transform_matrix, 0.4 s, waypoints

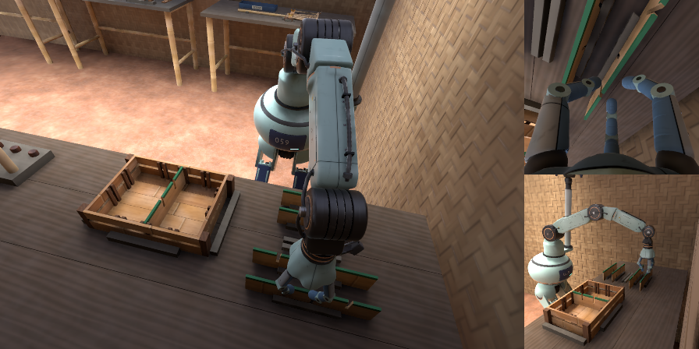R 640 111 878, 0 0 -100, 100 0 0, 36, tips 0 -26 146, 23 13 146, -22 13 146. Base. Camera 879 41 1421, -70 -11 -71, -21 97 6
matrix: -0.003 1.000 0.000 0.640 1.000 0.003 -0.001 0.111 -0.001 0.000 -1.000 0.878; gripper: 0.036; thumb: 0.000 -0.026 0.146; index: 0.023 0.013 0.146; middle: -0.022 0.013 0.146
base: 0.000 0.000 0.000

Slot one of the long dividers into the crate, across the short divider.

matrix: -0.004 1.000 0.001 0.640 1.000 0.004 -0.001 0.111 -0.001 0.001 -1.000 0.847; gripper: 0.024; thumb: 0.000 -0.018 0.146; index: 0.018 0.010 0.146; middle: -0.017 0.010 0.146
